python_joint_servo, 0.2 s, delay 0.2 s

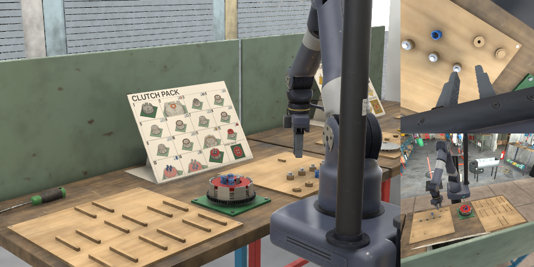R joints 28 29 103 0 48 -81, 397 -180 964, 0 1 -100, -79 61 0, 29. Torso joints 546. Base. Camera -756 1048 1422, 78 -58 -23, -60 -80 -2
arm.servo_j([0.494, 0.510, 1.790, 0.008, 0.843, -1.412])
arm.gripper.move(0.029)
torso.move(0.546)
base.move(0.000, 0.000, 0.000)

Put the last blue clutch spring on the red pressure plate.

arm.servo_j([0.661, 0.642, 1.682, -0.001, 0.817, -1.572])
